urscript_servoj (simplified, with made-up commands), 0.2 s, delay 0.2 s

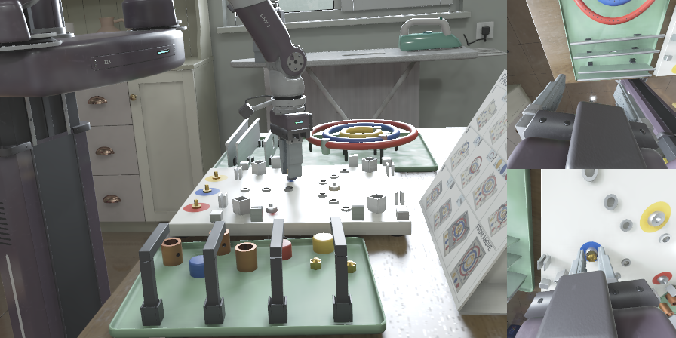R joints -52 69 18 61 0 32 8, 355 192 50, 0 0 -100, 70 -71 0, 25. L joints 71 12 39 95 0 34 -71, 174 529 251, 0 0 -100, 0 -100 0, 94. Torso joints 780. Base. Camera 767 -855 383, -41 87 -28, 91 41 -7
right: servoj([-0.9105, 1.1956, 0.3184, 1.0710, -0.0019, 0.5584, 0.1372])
right: rq_move(188)
left: servoj([1.2477, 0.2036, 0.6836, 1.6649, -0.0029, 0.5898, -1.2451])
left: rq_move(0)
set_torso([0.780])
set_base([0.000, 0.000, 0.0000])

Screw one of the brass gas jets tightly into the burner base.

right: servoj([-0.9107, 1.1900, 0.3257, 1.0707, -0.0007, 0.5559, -0.7524])
set_base([0.000, 0.000, -0.0001])
